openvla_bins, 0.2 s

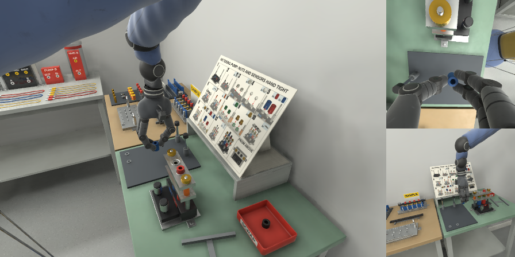R -129 48 791, -4 86 52, -92 17 -35, 9, tips 0 -16 176, 15 16 178, -15 15 177. Camera 1435, -2 -85 -53

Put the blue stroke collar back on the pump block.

140 116 97 128 128 128 0 128 129 127 128 127 128 128 127 128
